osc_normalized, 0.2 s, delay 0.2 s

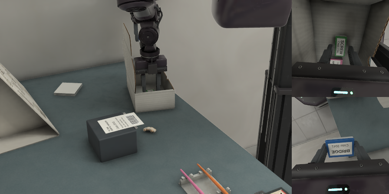R 359 -356 152, 0 0 -100, 98 22 0, 66. L 333 -120 32, -1 0 -100, -98 -22 1, 40. Base. Camera 275 1100 614, 6 -89 -45, -100 -5 -3

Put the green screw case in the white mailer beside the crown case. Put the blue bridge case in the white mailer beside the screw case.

[-0.008, 0.048, -0.013, 0.000, 0.000, 0.000, -0.07, -0.046, 0.135, 0.195, 0.008, -0.008, -0.001, 0.40, 0.000, 0.000, 0.000]
